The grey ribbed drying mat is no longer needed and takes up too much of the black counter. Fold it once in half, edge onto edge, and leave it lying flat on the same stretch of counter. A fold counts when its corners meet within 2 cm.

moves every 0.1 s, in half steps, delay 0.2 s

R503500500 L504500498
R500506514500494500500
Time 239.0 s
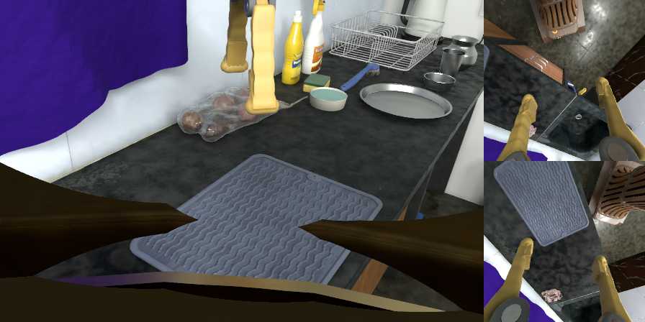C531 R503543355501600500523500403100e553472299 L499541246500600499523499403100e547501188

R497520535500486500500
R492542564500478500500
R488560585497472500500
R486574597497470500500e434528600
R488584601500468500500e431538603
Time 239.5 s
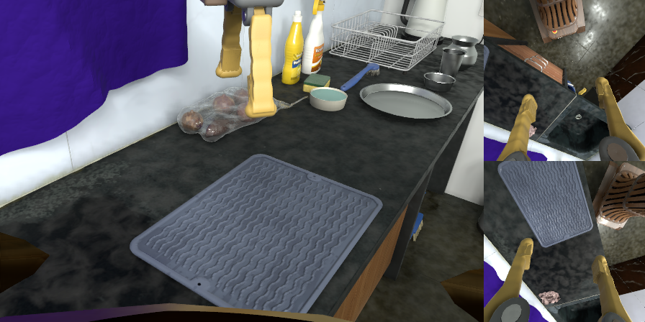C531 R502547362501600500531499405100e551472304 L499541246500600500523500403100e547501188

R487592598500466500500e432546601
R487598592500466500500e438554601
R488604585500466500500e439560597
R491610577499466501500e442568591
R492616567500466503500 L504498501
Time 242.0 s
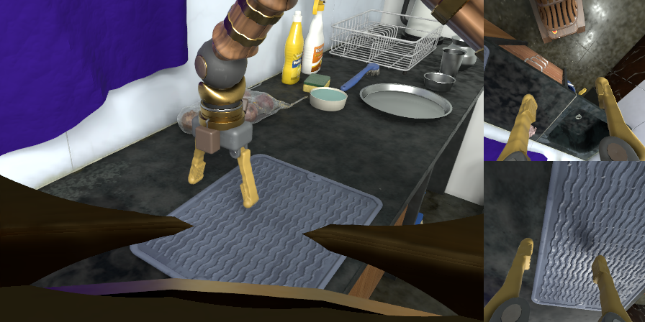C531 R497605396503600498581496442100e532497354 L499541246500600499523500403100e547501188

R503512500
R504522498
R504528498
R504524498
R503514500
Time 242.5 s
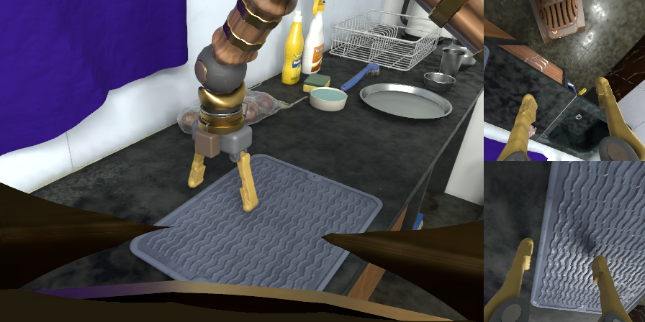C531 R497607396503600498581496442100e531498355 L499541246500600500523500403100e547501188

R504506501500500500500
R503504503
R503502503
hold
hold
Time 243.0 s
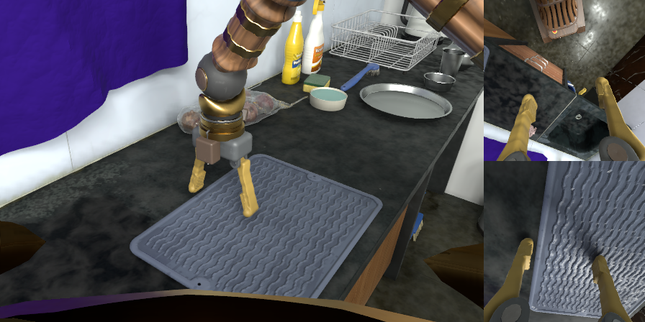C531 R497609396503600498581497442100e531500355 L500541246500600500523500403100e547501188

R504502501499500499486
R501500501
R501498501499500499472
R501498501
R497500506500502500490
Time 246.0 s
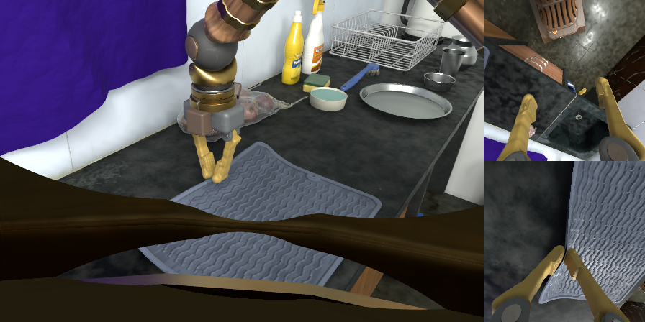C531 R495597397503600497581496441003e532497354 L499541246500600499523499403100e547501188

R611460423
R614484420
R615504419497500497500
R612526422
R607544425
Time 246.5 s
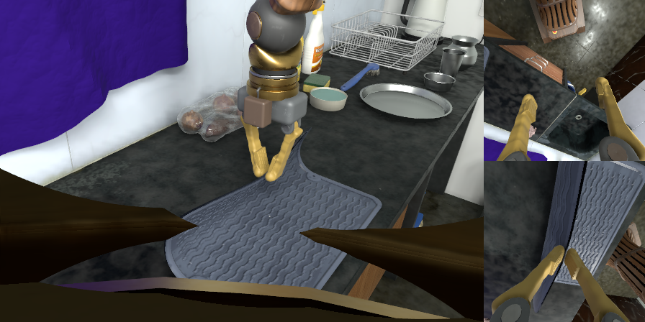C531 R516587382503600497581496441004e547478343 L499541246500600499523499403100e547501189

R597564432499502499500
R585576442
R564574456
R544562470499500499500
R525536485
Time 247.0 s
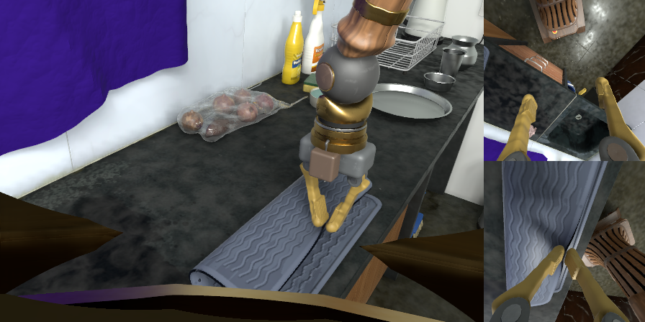C531 R537601366503600496580495441004e554475346 L499541246500600499523499403100e547501188

R513516495
hold
R504500501
hold
hold
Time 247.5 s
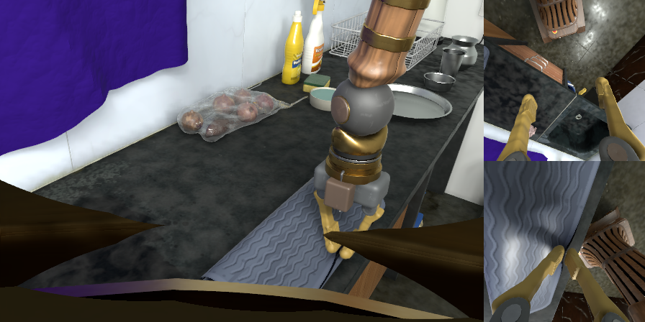C531 R540605364504600495580494441004e553478350 L499541246500600500523500403100e547501188

R503496503500500500506
R503494503500500500510
R506488500
R508478497500500500516
R510456498
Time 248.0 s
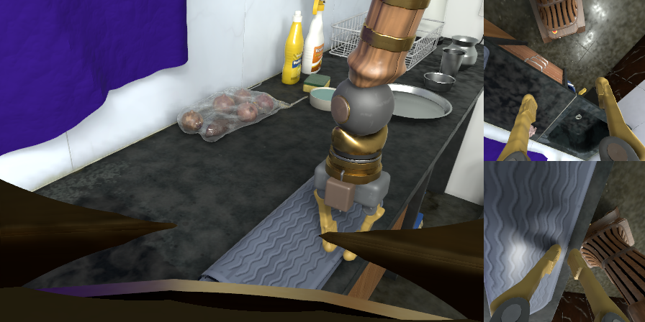C531 R540605364504600495580494441014e553478350 L499541246500600500523500403100e547501188

R508434500500500500540e506468423
R503408503500500500535e515460399
R499392504500500500540e510462378
R496390507500500500540e499474373
R495402509500500500521e481488383
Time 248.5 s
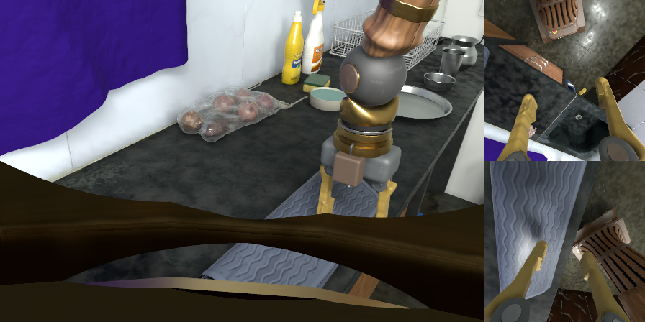C531 R541593363504600495580494441069e558472341 L499541246500600499523499403100e547501188

R496434504e473500417
Re472506454
hold
hold
R503498503
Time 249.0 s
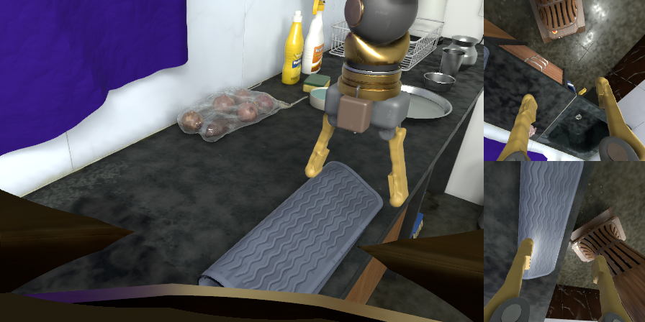C531 R540578364504600495580494441100e561467321 L499541246500600499523499403100e547501188

hold
hold
hold
hold
hold
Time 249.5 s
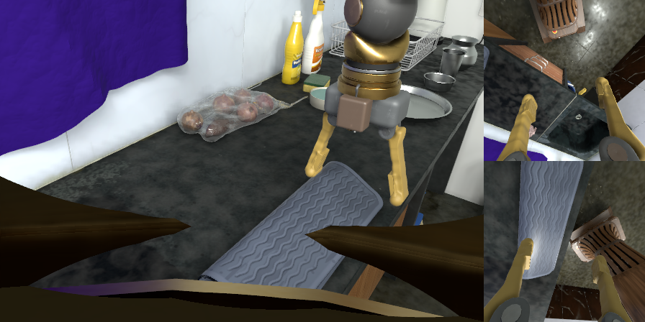C531 R540578364504600495580494441100e561467321 L499541246500600500523500403100e547501188

hold
hold
hold
hold
hold
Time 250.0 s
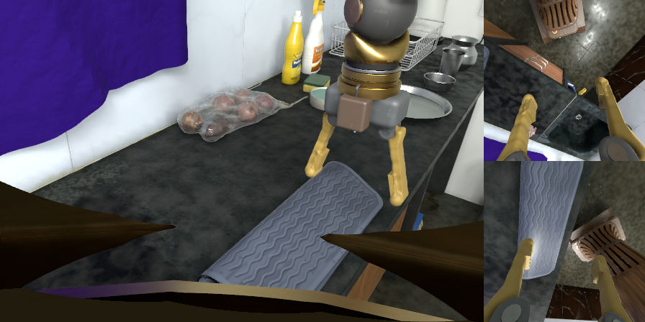C531 R540578364504600495580494441100e561467321 L499541246500600500523500403100e547501188

hold
hold
hold
hold
hold
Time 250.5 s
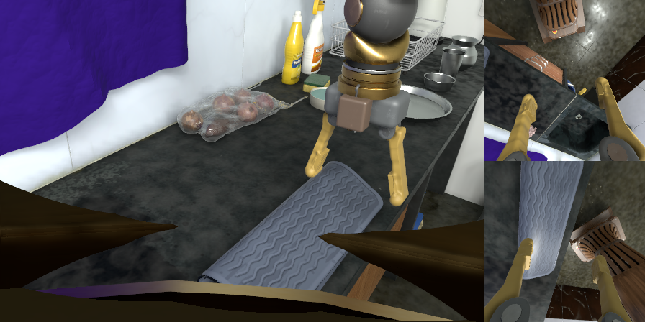C531 R540578364504600495580494441100e561467321 L499541246500600500523500403100e547501188

done
